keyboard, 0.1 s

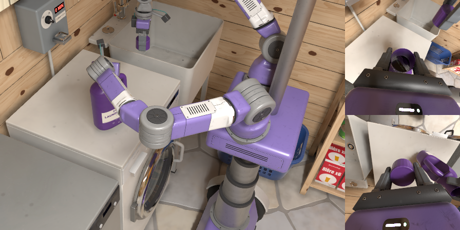R -56 899 1347, 0 100 0, -5 0 -100, 57. L -175 922 1201, 1 59 81, 100 0 -1, 55. Camera 1206, 5 69 72, 100 -7 0

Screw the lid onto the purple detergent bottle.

R> d3 r17 w1 q5 x10 L> d6 f2 w1 e4 x10
